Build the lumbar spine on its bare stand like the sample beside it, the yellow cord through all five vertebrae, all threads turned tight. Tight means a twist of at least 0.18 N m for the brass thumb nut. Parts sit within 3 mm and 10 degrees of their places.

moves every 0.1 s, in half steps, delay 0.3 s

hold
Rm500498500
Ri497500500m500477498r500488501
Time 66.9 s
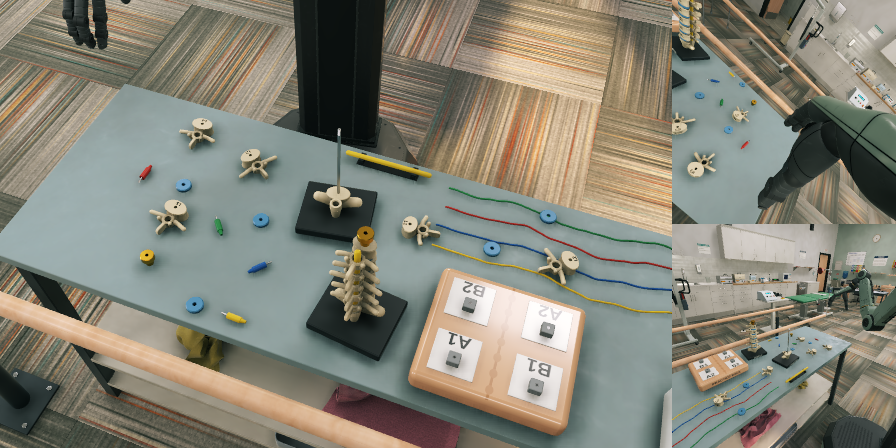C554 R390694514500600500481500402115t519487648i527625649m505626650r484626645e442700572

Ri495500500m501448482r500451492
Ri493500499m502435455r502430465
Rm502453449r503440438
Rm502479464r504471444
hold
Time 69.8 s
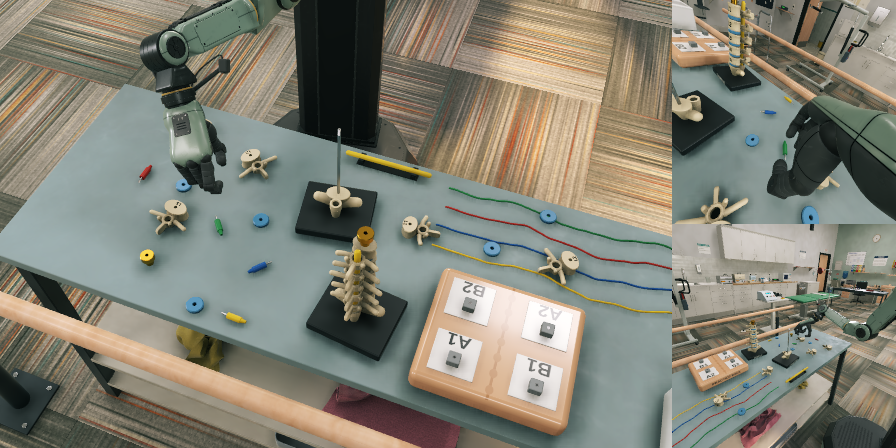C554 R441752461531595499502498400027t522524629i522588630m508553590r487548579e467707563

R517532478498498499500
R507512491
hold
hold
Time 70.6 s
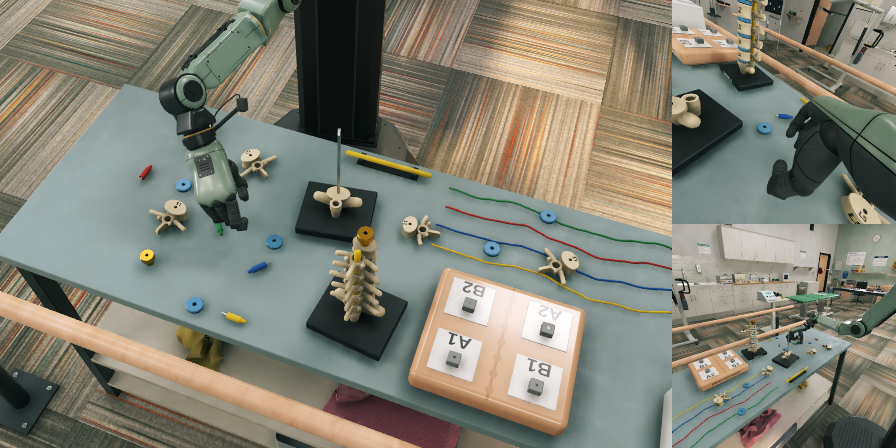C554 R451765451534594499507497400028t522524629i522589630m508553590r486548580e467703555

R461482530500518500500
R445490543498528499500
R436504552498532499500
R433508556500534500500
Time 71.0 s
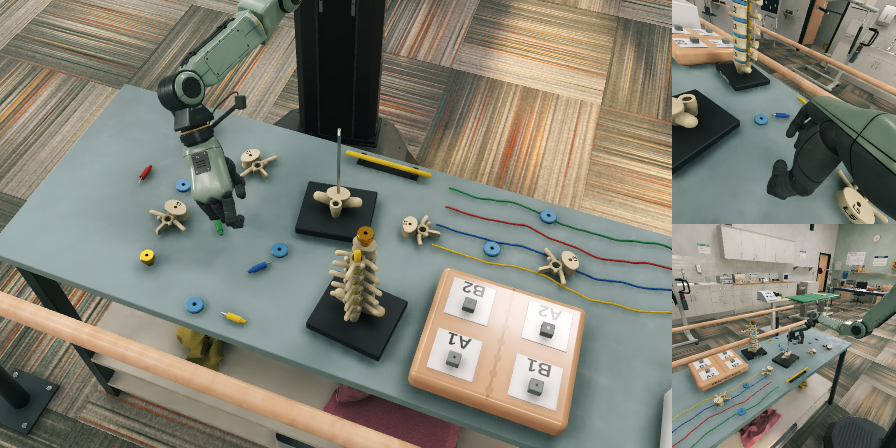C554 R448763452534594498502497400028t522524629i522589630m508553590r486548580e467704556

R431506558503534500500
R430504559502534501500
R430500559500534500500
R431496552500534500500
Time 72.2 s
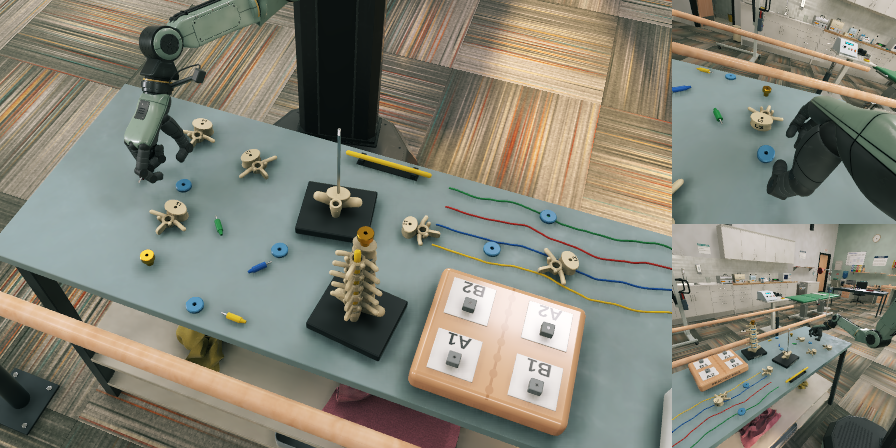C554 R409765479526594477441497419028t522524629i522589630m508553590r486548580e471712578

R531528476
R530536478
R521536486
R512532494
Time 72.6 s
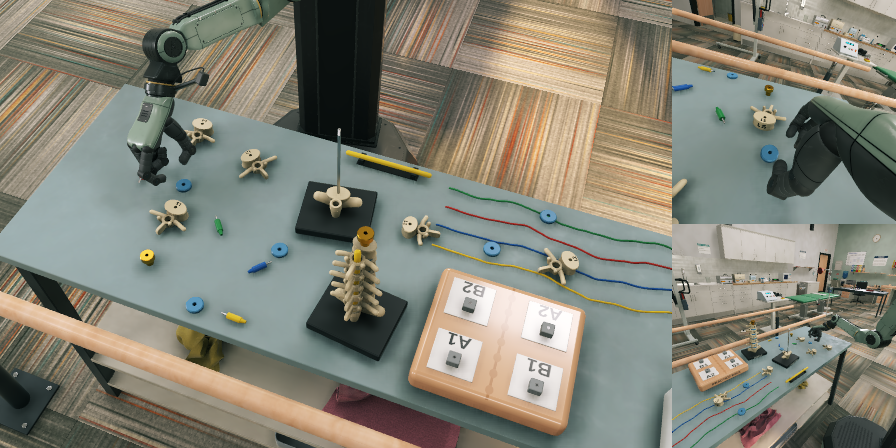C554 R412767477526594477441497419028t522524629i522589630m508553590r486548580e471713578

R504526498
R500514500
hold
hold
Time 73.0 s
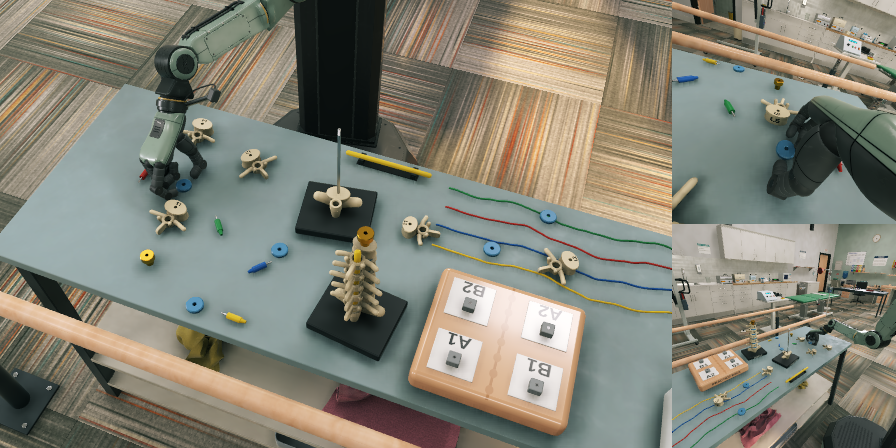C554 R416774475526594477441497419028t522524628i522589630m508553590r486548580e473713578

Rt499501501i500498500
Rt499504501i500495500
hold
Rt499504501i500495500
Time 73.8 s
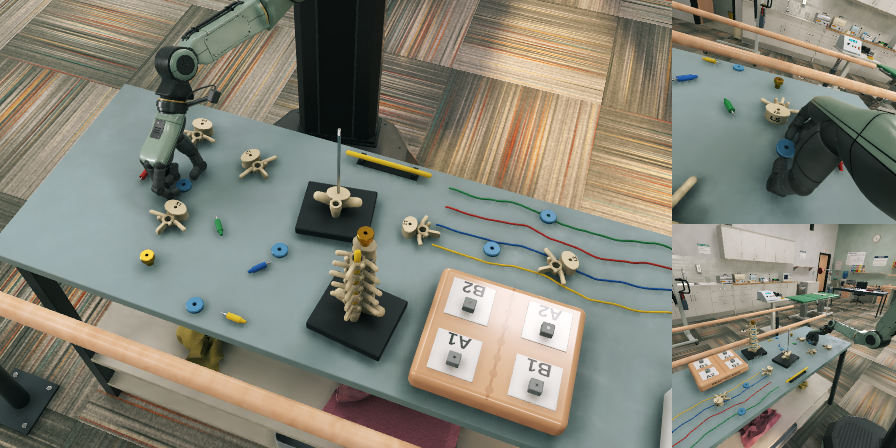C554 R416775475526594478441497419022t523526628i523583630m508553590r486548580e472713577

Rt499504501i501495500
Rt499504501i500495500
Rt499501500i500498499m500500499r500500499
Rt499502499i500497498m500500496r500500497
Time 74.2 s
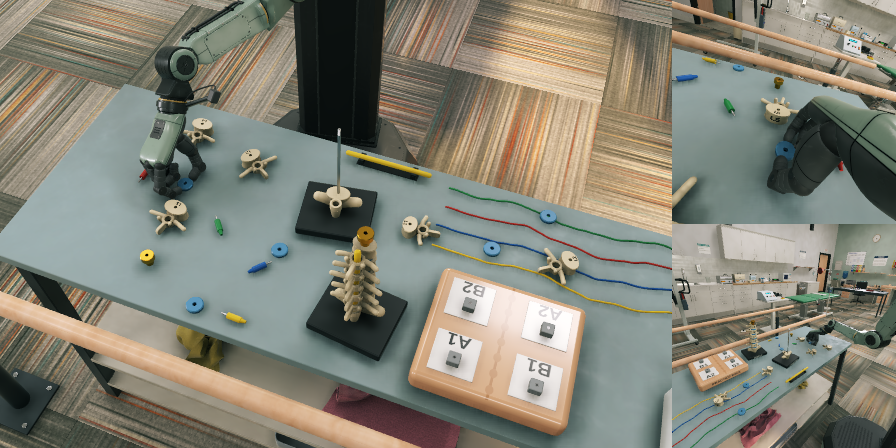C554 R416775475526594478441497419016t523530628i524577631m508553590r486548580e472713577

R500508500r500500496
R500496500t499504499i501495498m500500496
R502480501m500500496r500500497
R510458500t500505499i501494498m500500496r500500497
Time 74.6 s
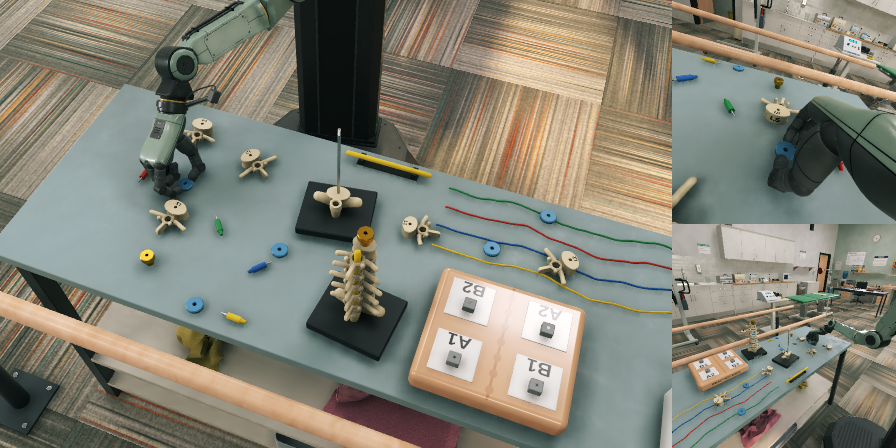C554 R416775475526594478441497419015t524531628i523576631m508553587r486548578e473713577

R522440502500496500500t500503499i501494498m500500496r500500497
R542428502500494500500m500500496r500501497
R560422501500492500500m500500496r500501497
R573422504500488500500t499504497i501493497m500500497r500501497
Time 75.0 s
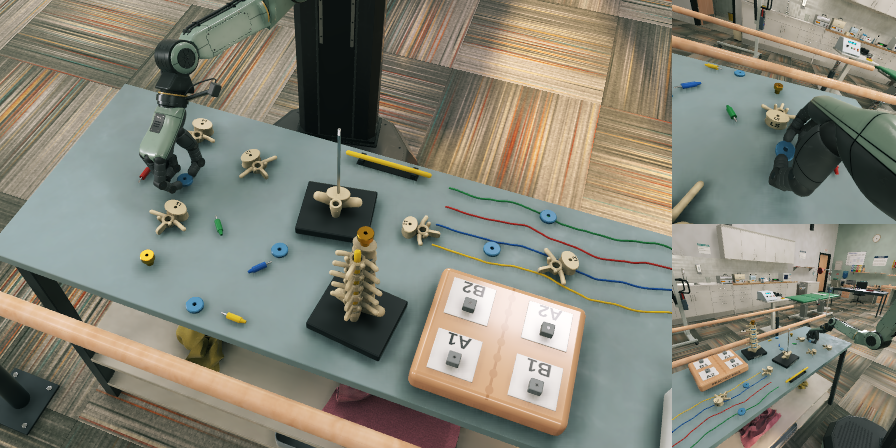C554 R417768475526594478442497419013t523532629i523577631m508553582r486548574e474713578

R576422504500486500500i501492497m500501497r500501497
R577422500501484498500t499505497i501491496
R576422494500482497500t500506497r500501498
R575426485500478497500r500502499
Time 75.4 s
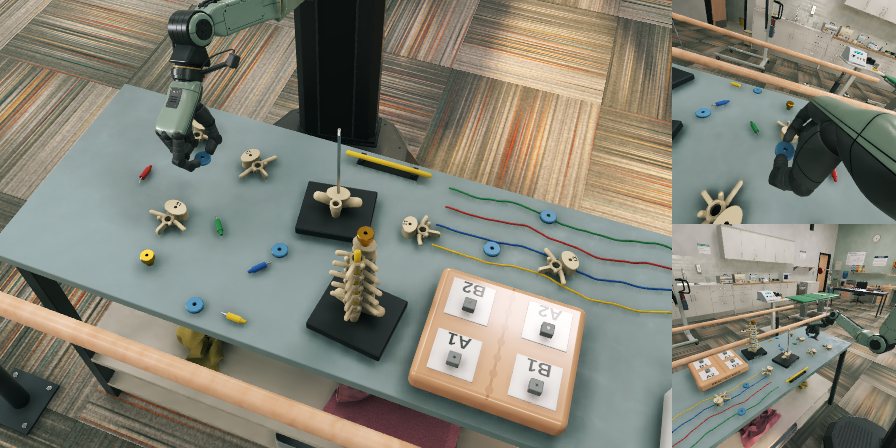C554 R431752476526594479447496415013t523533629i523577631m508553578r486549570e479715582

R577428477501474498500i502491496m500500499r500502499
R582434470501476498500
R586440469501482498500
R590446469500486497500
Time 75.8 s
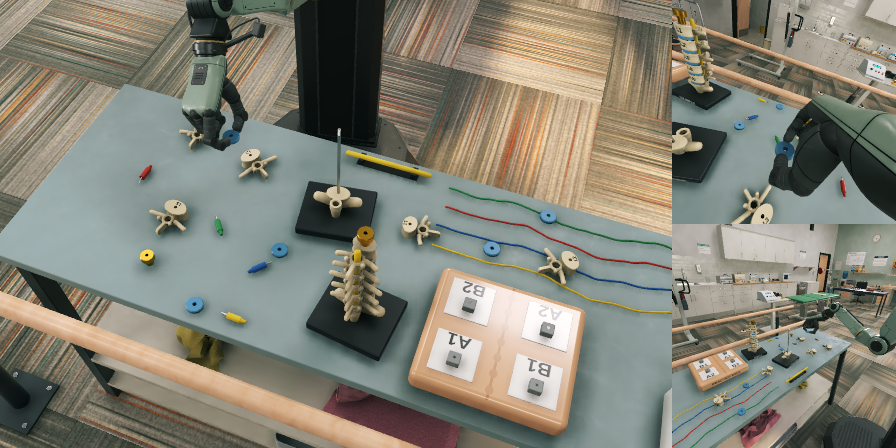C554 R447735474529594483460496409013t523533629i523577631m508554576r486551568e482715582

R592448468500488497500
R593452469501490498500
R593452469500492500500
R593454469498492499500
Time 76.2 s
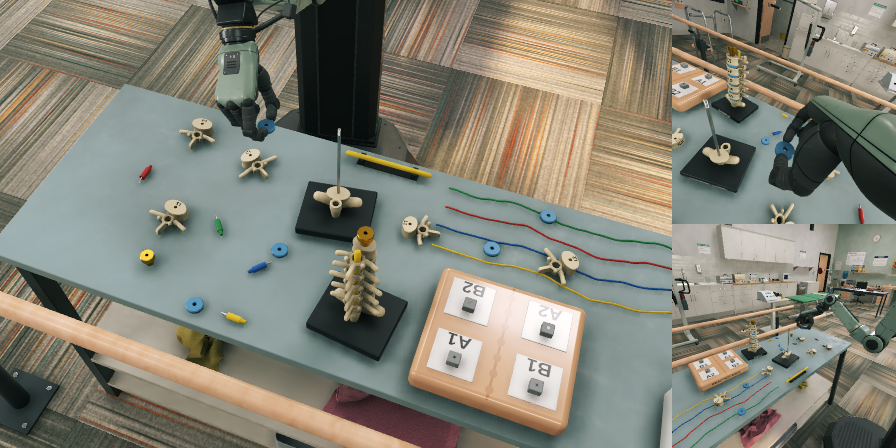C554 R467722468531594487472496404013t523533629i524577632m508554576r486552568e482714575

R592458471500492497500
R580474476501494498500
R563488478498494499500
R534496489
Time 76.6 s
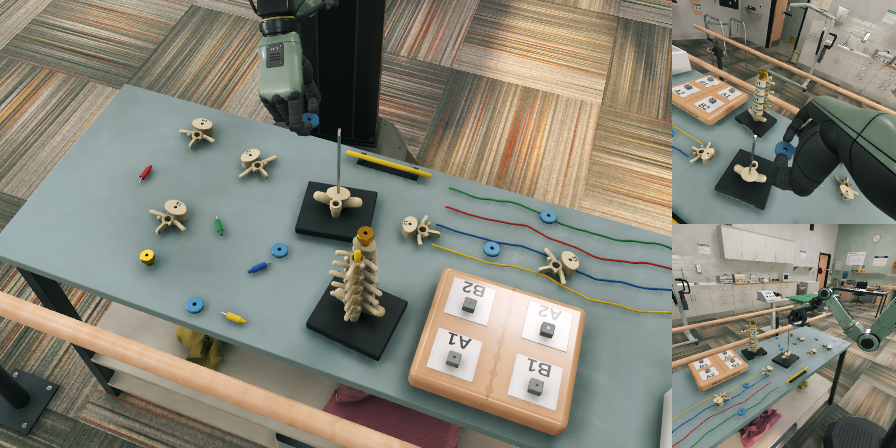C554 R488712462532594489478497403013t523533629i524577632m508554576r486552568e485712567

R510498497t499504497i501492496
hold
Rt499501499i500495498
R500502500m500500502r500499501
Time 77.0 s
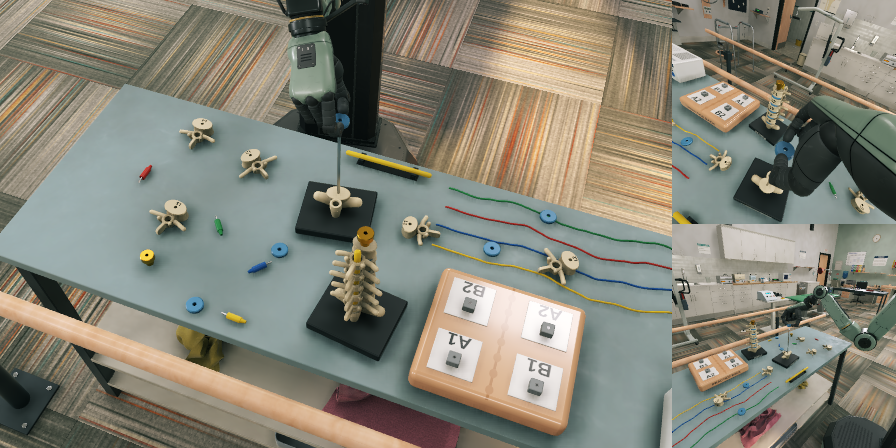C554 R499709458533594490481496402013t523533629i524577632m508554576r486552568e488710562

R500508497i501494498
R498514499t499501498m500500502r500499502
R498518499
R498516499
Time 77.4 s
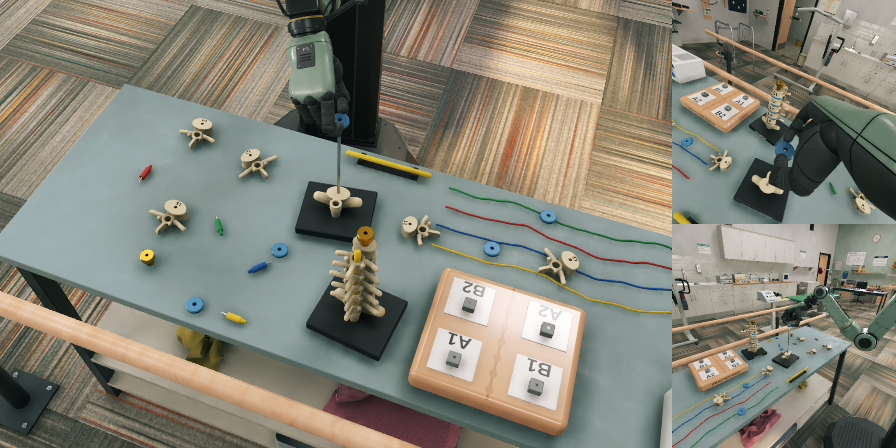C554 R499710458533594490481496402013t523533629i523577631m508554576r486552568e488710563

R500516500
R500516500
R500510500
hold
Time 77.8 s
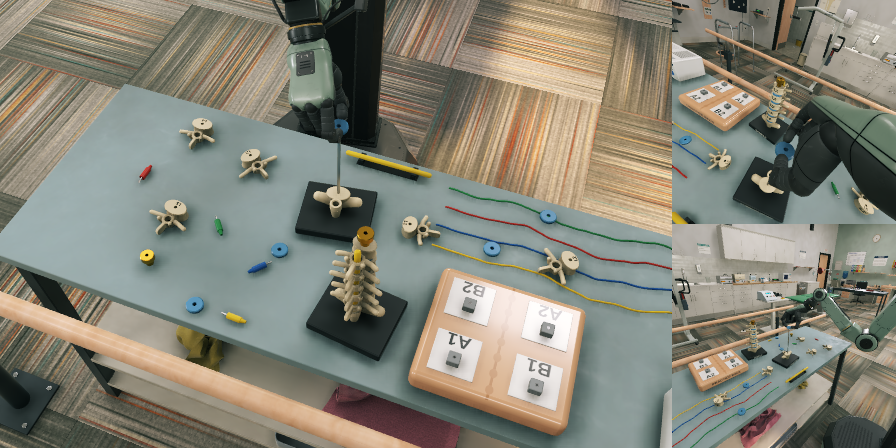C554 R499713458533594490481496402014t523532628i523577632m508554578r486551570e488711564

hold
R500528500
R500556500
R499572502t500502499i501495497m500500501
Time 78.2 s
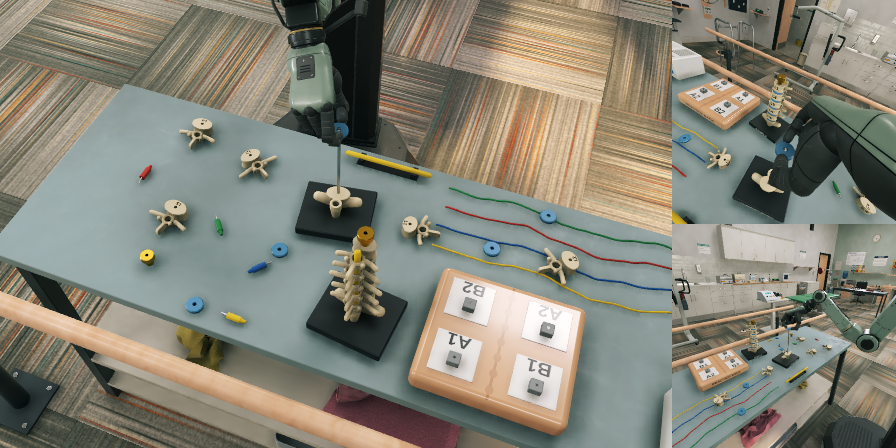C554 R499715458533594490481496402014t523532628i523577632m508554578r486551570e489711565

R499578502t500503499i501494497m501500500r500500499
R500582503t499504499i501493497m500500499
R502580501t499504498i501492496m500500498r500501498
R500580500t499505498
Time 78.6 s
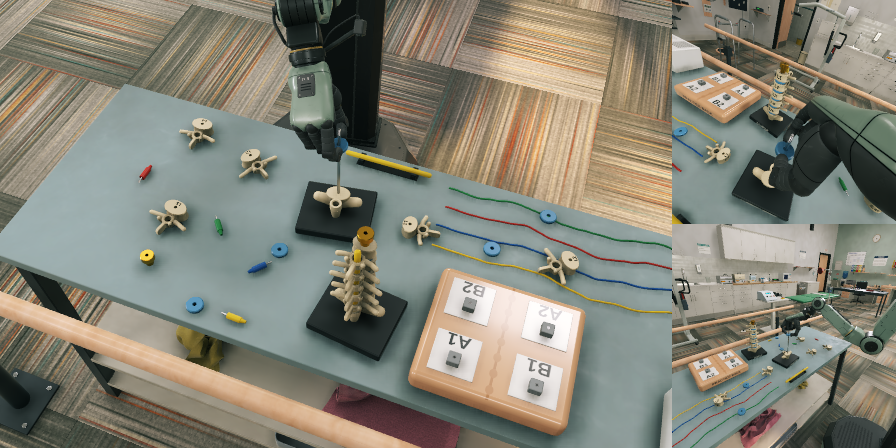C554 R499727458533594490481497402014t523532628i523576631m508554578r486551570e489713570

R500580500i502490495
R499576502t500505497
R499566502i502491496
R500548500
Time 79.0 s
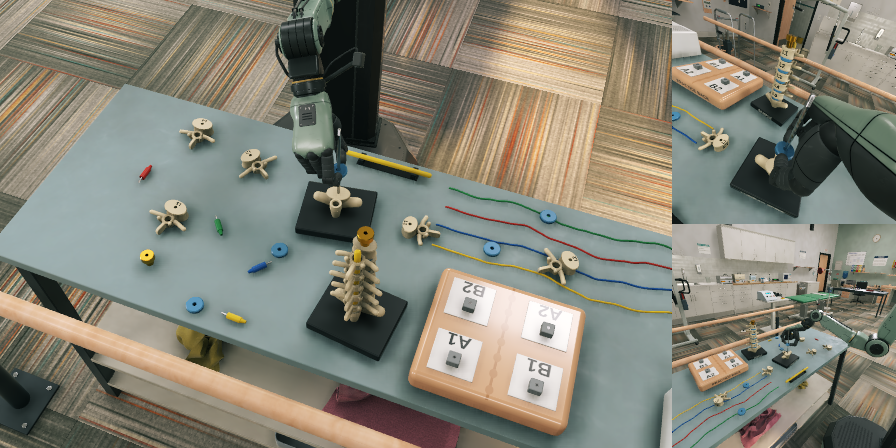C554 R499745458533594490481497402013t523533629i523577632m508554576r486552568e490714576

R502530501t499504498i501492496m500500499
R502514501t499503498i501493496
R500506500t499500499i501495497
Rt499501499i501494498m500500501
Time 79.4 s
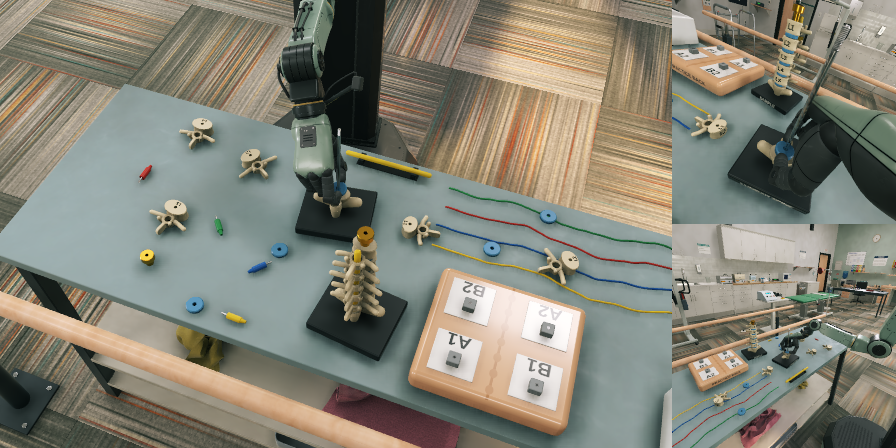C554 R498757458533594490481496402013t524533629i524577632m508554576r486552568e490715579

Rt499502498i501493497
Rt499503499i501494498
Rt500501499i501498499m500500499
R502498501t500499500i500501500
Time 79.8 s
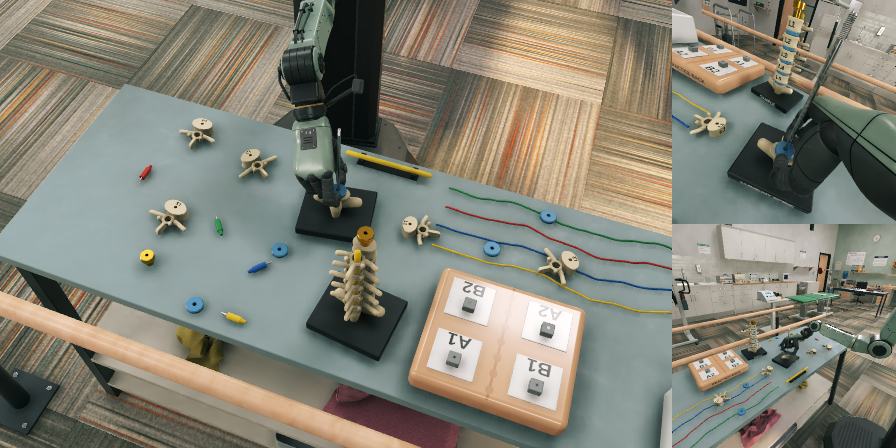C554 R498758458533594490481496402014t523533629i524577631m508554576r486552568e490715579

hold
R498494499t500498500i500501500
R492482501i500502500
R479470501t500497500i499505500m500499504r500499503
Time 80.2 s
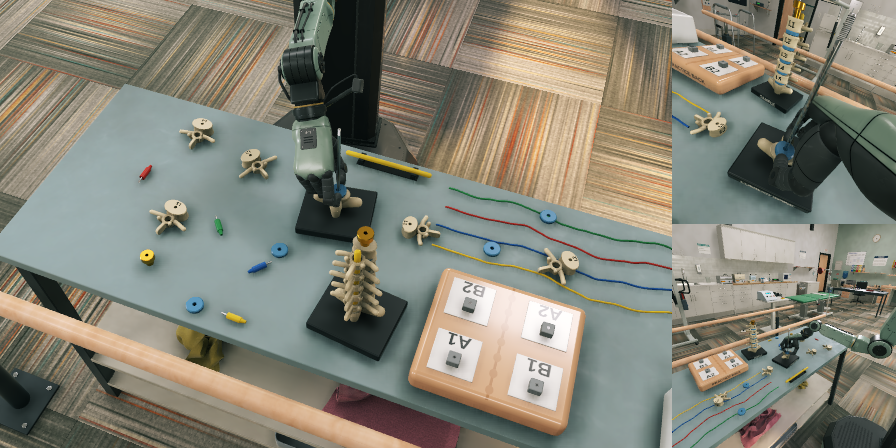C554 R499758458533594490481496402014t523532629i524578631m508554575r486552568e490715579

R448478502501502498500t499494500i499508499m500498508r500497507
R416492503501504498500t499493500i499508499m500498509r500497508
R399502505500504497500t499496500m500500507r500498508
R395508504498504499500t499499500m500501506
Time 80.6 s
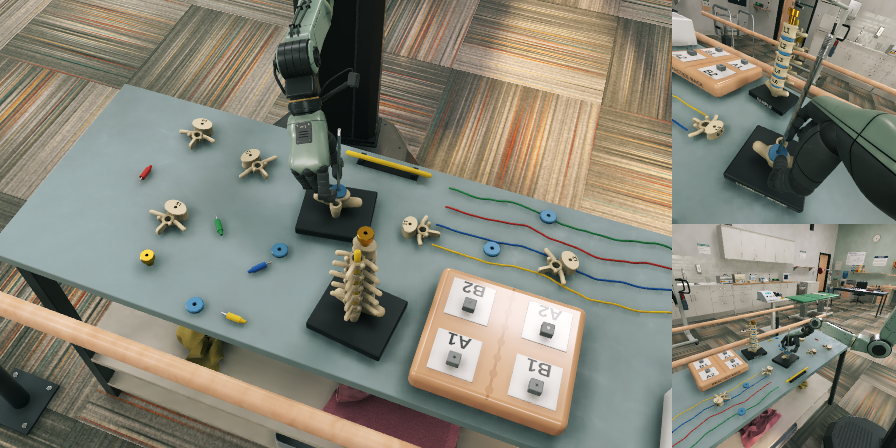C554 R495754458533594490481496402018t523529629i523581631m508553577r486551569e490715579

R394510505500506500500r500500503
R395512504500508500500t500501500m500500503
R396510499500512500500r500500501
R394510498500516500500
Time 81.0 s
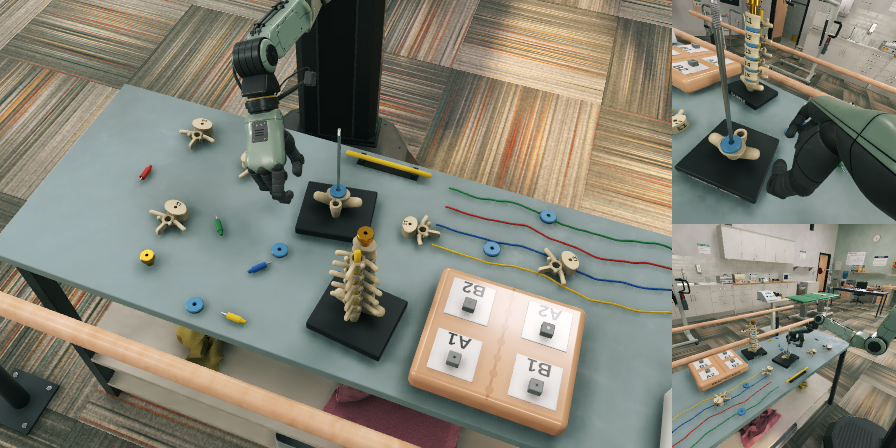C554 R473755459534593489478496403027t522524629i522588630m508552587r486548578e485714577

R392506499498516499500
R394502503500516497500
R394500505500518497500
R395500507498518499500
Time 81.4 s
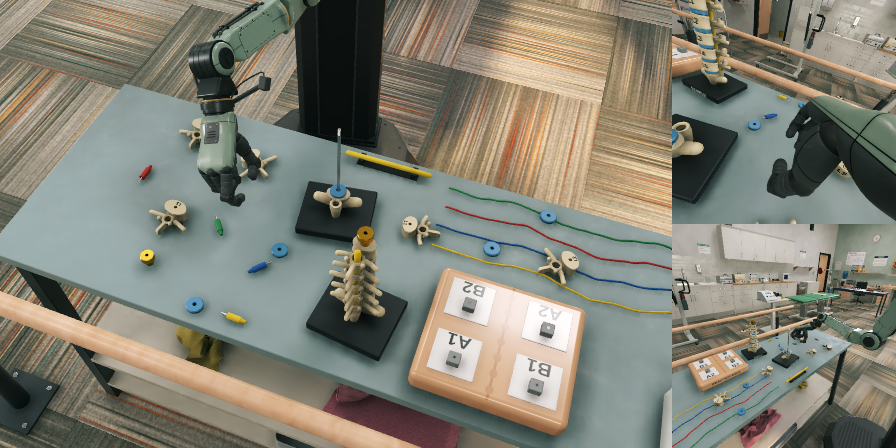C554 R450757459534593485468497405026t522525629i522588630m508552589r486548579e478712572

R395502507498518499500
R397504508498518499500
R414510506498514499500
R435516505498510499500
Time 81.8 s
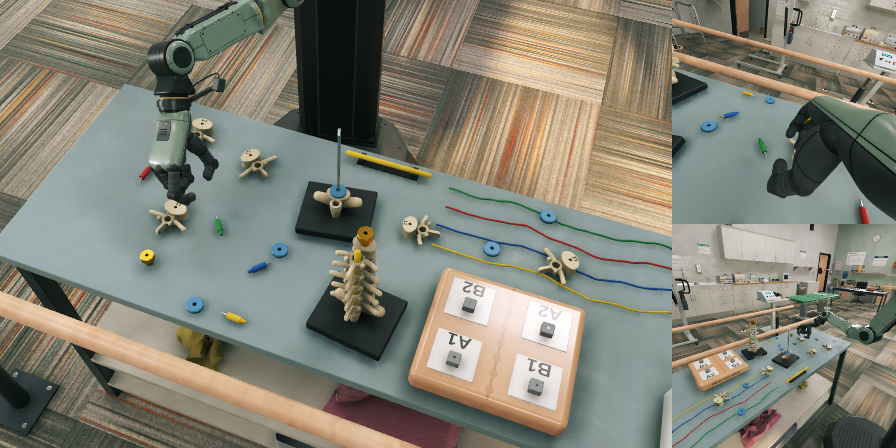C554 R426757459535591480457497410026t522525629i522588630m508552589r486548579e469709568

R465512503
hold
hold
hold
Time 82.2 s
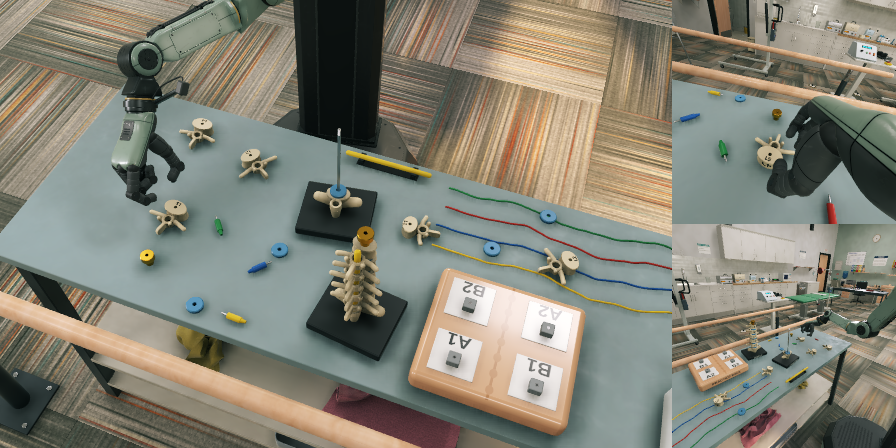C554 R408760460535590476448497415026t522525629i522588630m508552589r486548579e460705565

hold
hold
R517514488
R535526479
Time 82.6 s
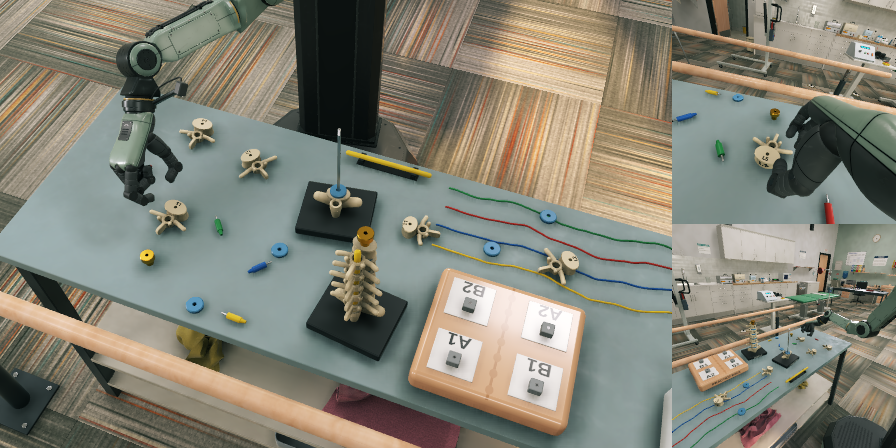C554 R408760460534591475448496415026t522525629i522588630m508552589r486548579e460705565

R533534480
R520536488500502500500
R509534495
R503526500
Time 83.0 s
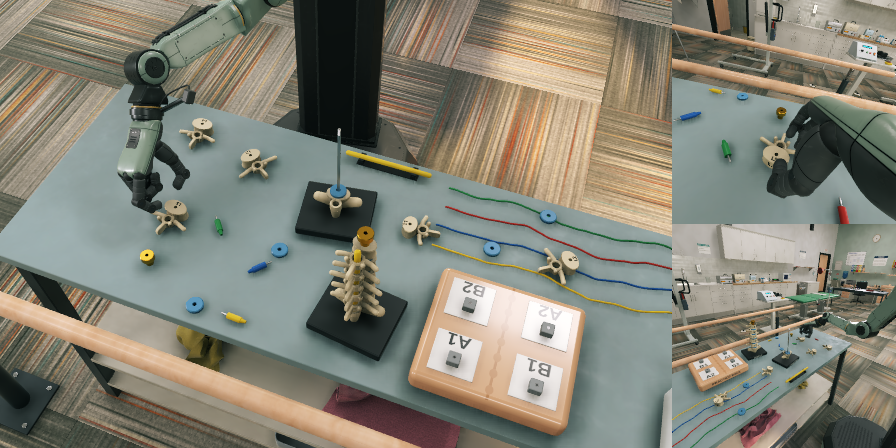C554 R413763457534591476448497415026t522525629i522588630m508552589r486548579e461705564

R500514500
hold
hold
hold
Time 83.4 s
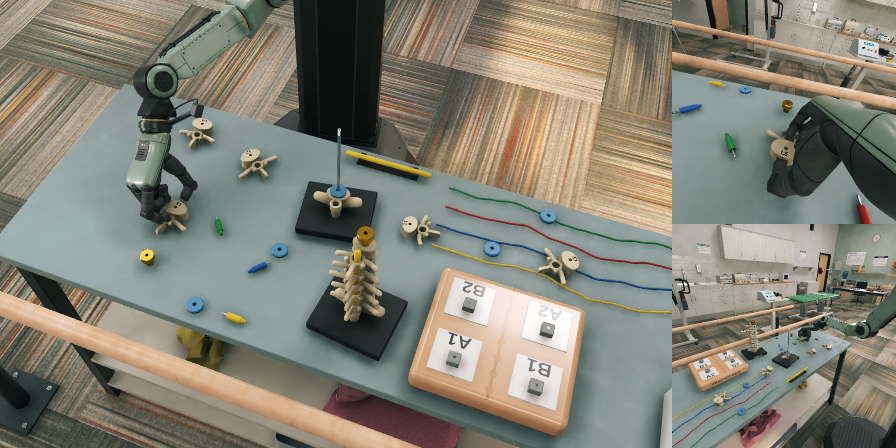C554 R415770456534591475448497415026t522525629i522588630m508552589r486548579e462705563

Rt500504500i500497500
Rt500505500i500495500
Rt500505500
Ri501495500
Ri501495500
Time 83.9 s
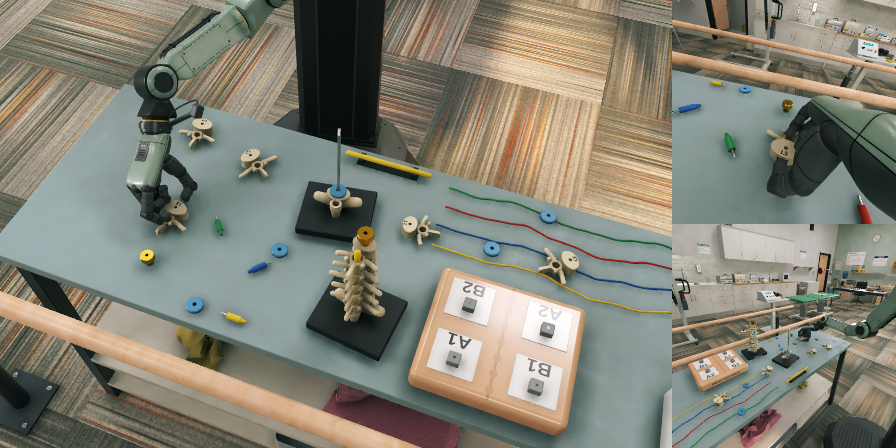C554 R415770456534591475447497415025t522526629i522587630m508552589r486548579e462705563

Rt500501500
Rt500502500i500499501
Rt500501499i500499499
Rt501505498i501494498m500500497r500500497
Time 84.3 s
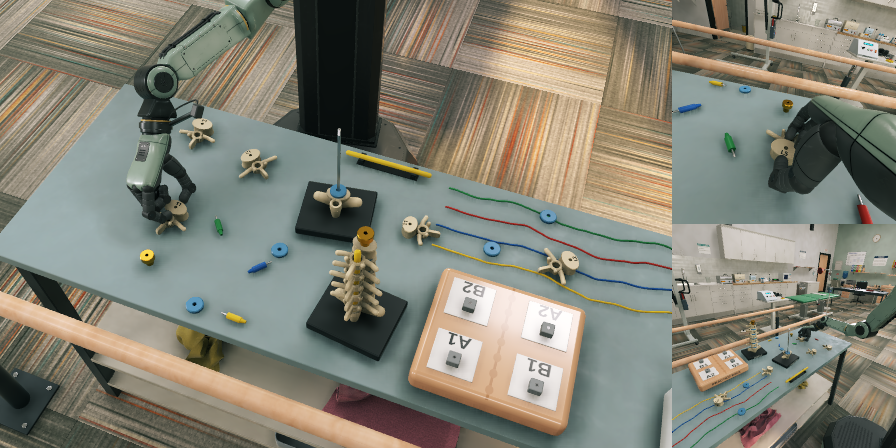C554 R415770456534591475447497415017t522531629i523581630m508552589r486548579e462705563

Rt501508497i502490496m500500496r500500496
R500494500t501509497
R500480500t500511496i501489496m500500496r500500497
R507464501i501489496m500500496r500500497
R517452501500498500500t501511496m500500496r500500497
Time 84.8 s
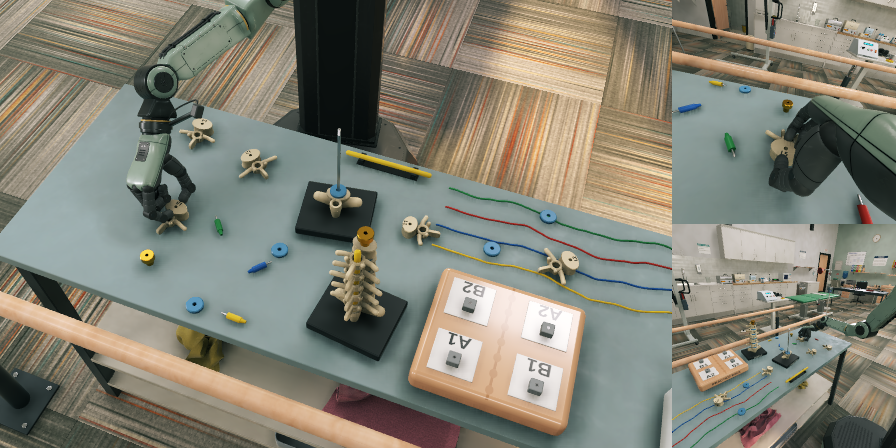C554 R415770456534591475447497415015t523532628i524579630m508552587r486549577e462705563

R536442500500496500500i502488495m500500496r500501497
R557432502500494500500m500500496r500501497
R573430504500494500500
R580430502500492497500m500501497r500501497
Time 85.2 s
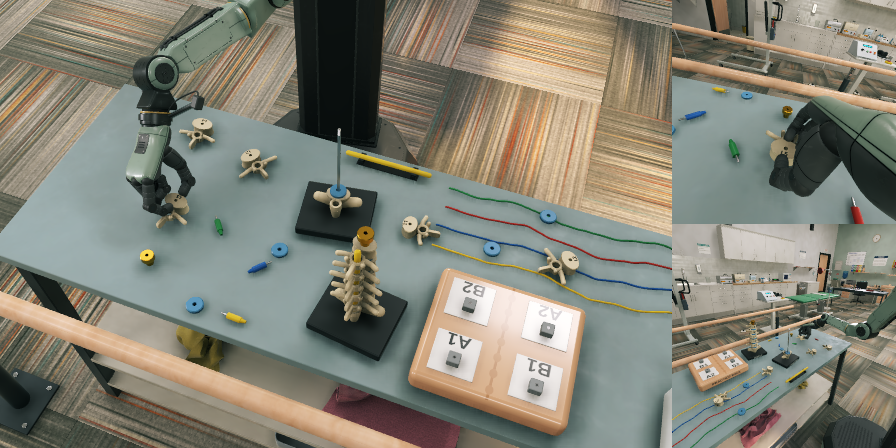C554 R416763456534591475448497415014t522532629i523579631m508552582r486549573e464707564

R583432502500492497500
R584434503501492498500
R586434501501490498500m500501499r500502498
R584434500501488498500
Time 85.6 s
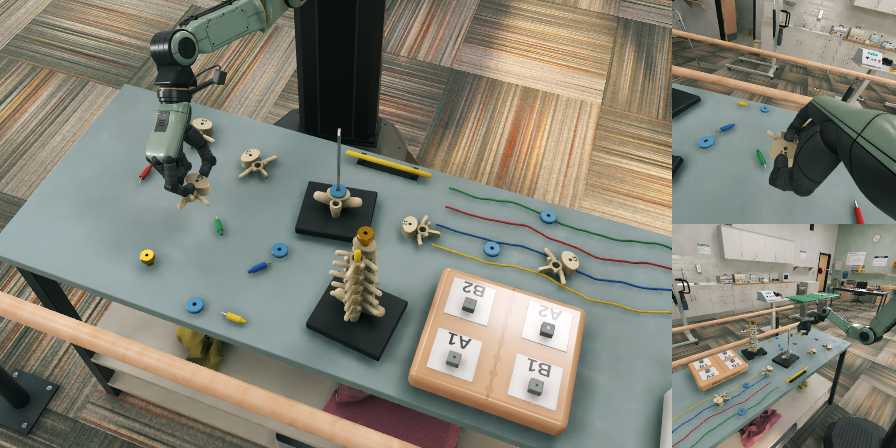C554 R431748457535591477452496413014t523532629i523579631m508552578r486550570e471710569

R582432499501486498500
R581430500500484497500
R581430498500482497500
R579430496500480500500
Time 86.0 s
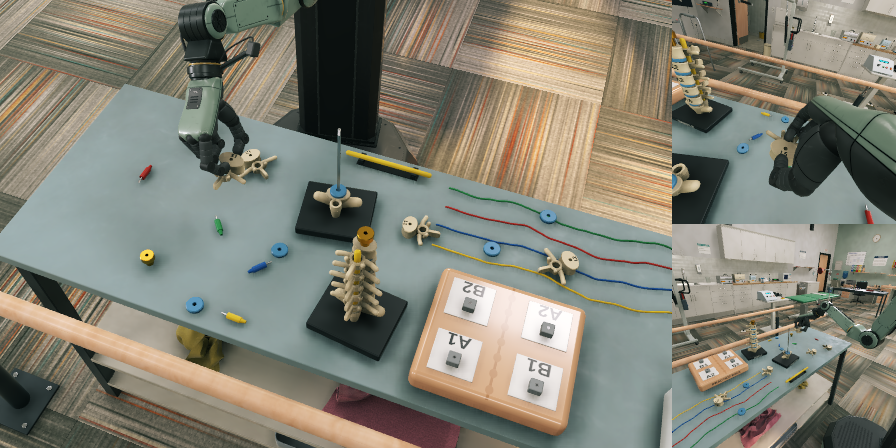C554 R450733458536591479457496410015t523532629i523579631m508554576r486552567e477712571

R583434494500480500500
R588440495501484498500
R594448498501486498500
R596454497500490497500
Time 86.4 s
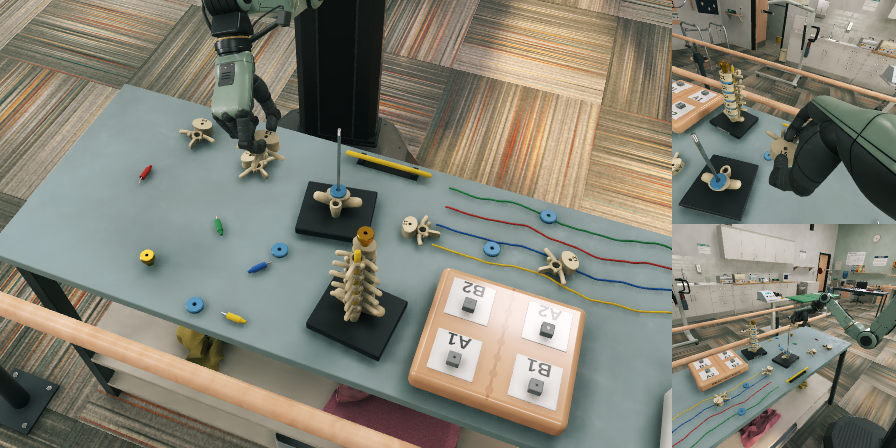C554 R467718458538591484469496405015t523532629i523579631m508554576r486552567e479711567

R590470499500492497500
R574488500
R548498500500496500500
R520500500
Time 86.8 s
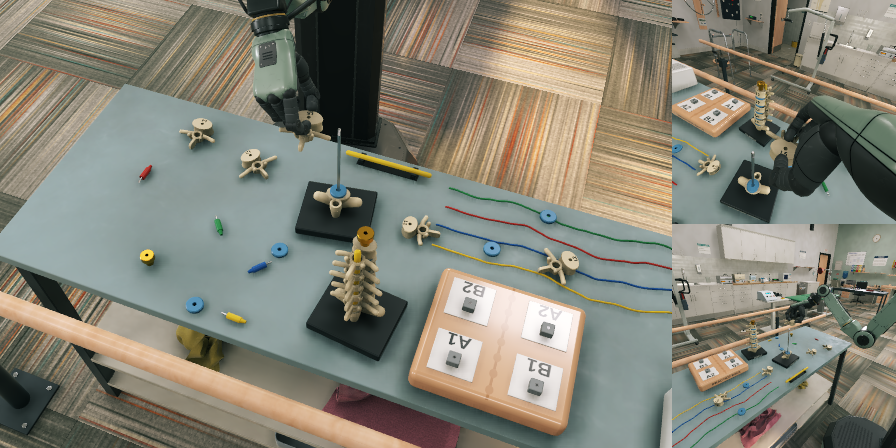C554 R488707458540591488478496403015t523532629i523579631m508554576r486552567e483709562

hold
hold
R500500500
hold
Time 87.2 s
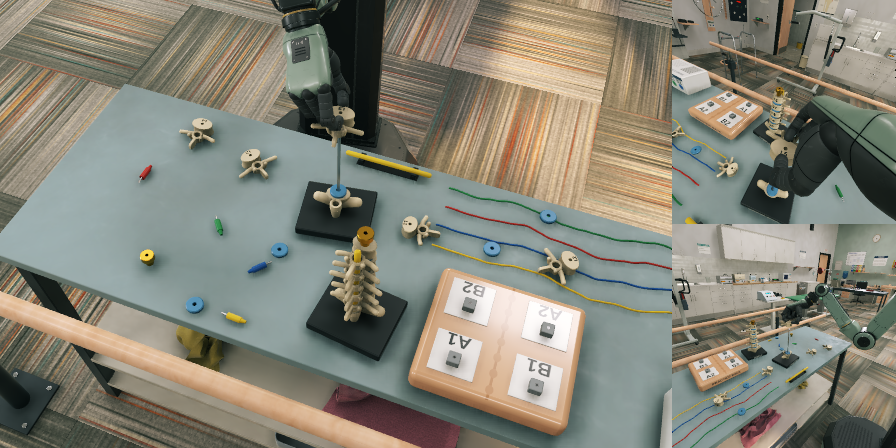C554 R499705458540591489481496402015t523532629i523579631m508554576r486552567e487710561

hold
hold
R500500500
hold
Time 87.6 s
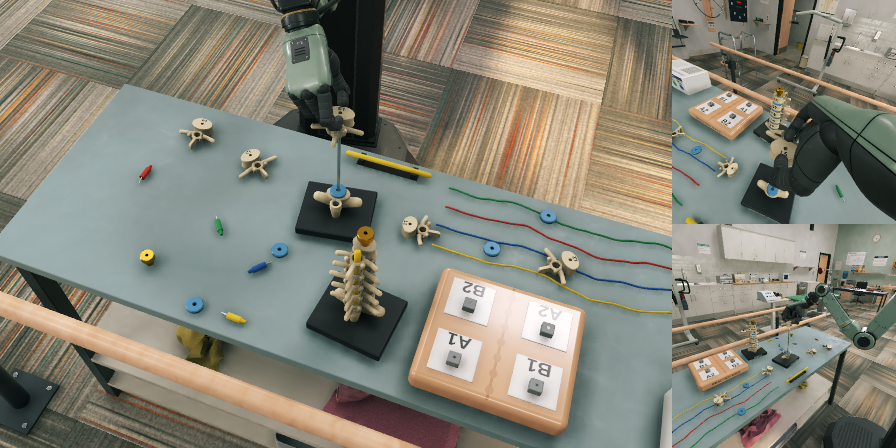C554 R499705458541591489481496402015t523532629i523579631m508554576r486552567e487710561

hold
R500508500498500496500
R497518500496500492500
R497520500
R500518500
R502520501
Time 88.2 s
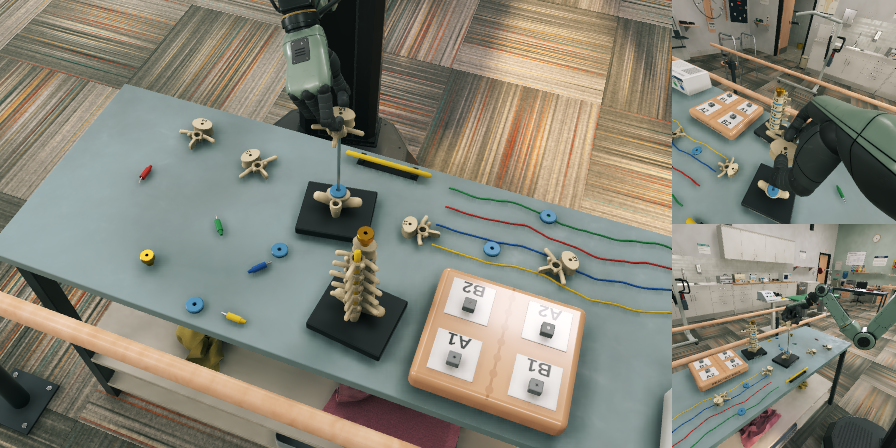C554 R499706458542590488481496402015t523532629i523579631m508554576r486552567e487710562

R500522500
R500528500
R500538500
R502556501
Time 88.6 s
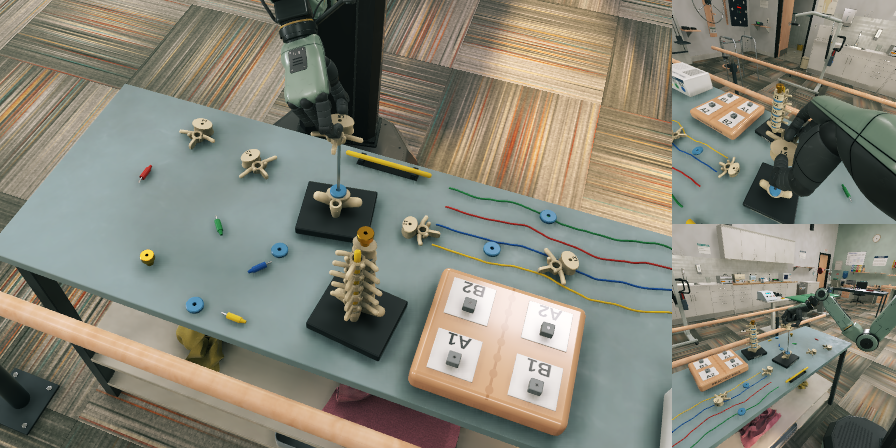C554 R499710458544589487481496402015t523532629i523579631m508554576r486552567e487711566

R502570501498498499500t499511496
R500576500
R500580500500500500500
R500580500
